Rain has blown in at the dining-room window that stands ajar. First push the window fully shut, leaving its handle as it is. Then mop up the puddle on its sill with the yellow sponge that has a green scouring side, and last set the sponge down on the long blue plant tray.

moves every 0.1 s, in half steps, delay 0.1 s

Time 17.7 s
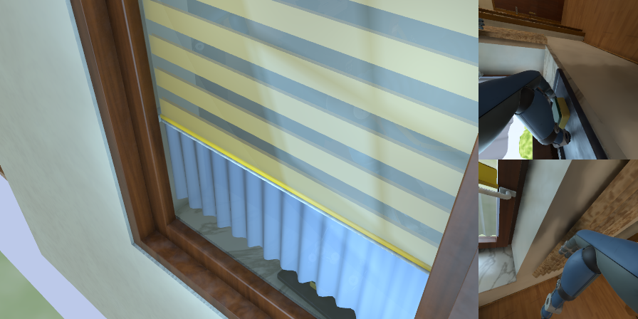C540 R481692606500600500400500496153t526483696i537667699m507668700r478668694e577566681 L555797471448564444574500432064t526487698i526364700m511430619r482435606e561660490

hold
hold
L503484505
L505468507
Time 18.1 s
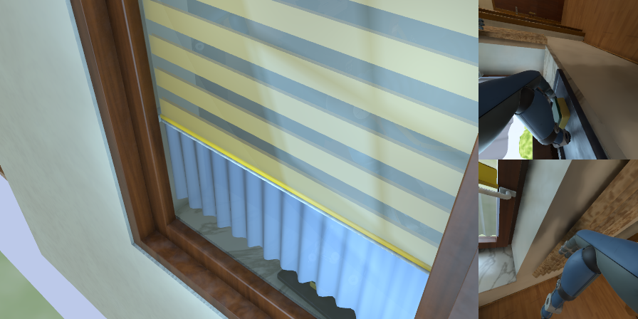C540 R481692606500600500400500496153t526483696i537667699m507668700r478668694e577566681 L555797471448564444574500432064t526487698i526364700m511430619r482435606e561660490

L510444510
L515426517
L521410529
L528402539e490424513
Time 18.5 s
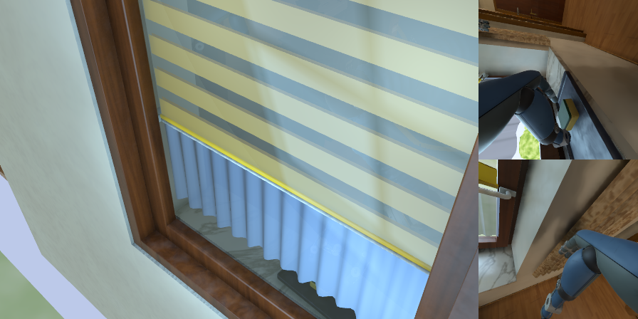C540 R481693606500600500400500496153t526483696i537667699m507668700r478668694e577566681 L557788473448565444573501432064t526487698i526364700m511430619r482435606e560654491

L533400549e493426515
L533406551
L528424545
L520444533
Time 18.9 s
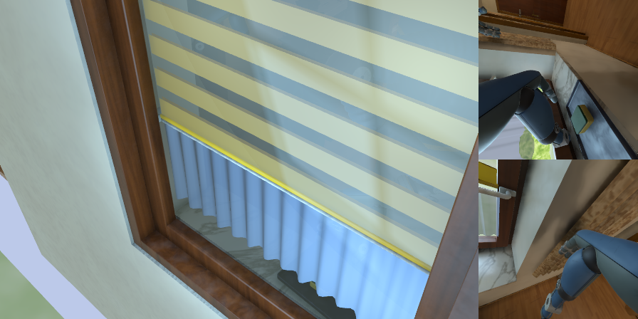C540 R481693606500600500400500496153t526483696i537667699m507668700r478668694e577566681 L562772481448565444574500432064t526487698i526364700m511430619r482435606e559642493

L512468517
L507486508
hold
hold
